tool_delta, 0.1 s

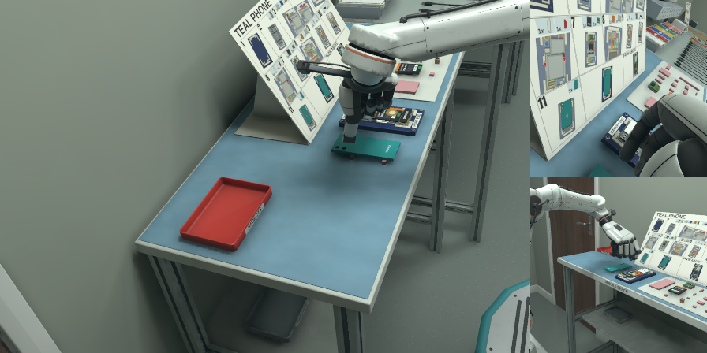R 83 669 958, -15 99 4, 22 0 97, 24, tips 23 34 155, 24 98 156, 9 62 104, -14 57 93, -30 56 84. Base. Camera 710, -9 63 77, 99 15 0

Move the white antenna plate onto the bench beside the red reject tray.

R497512498503500482502t500499500i499501501m500500501r500500501l501500501 B500500500
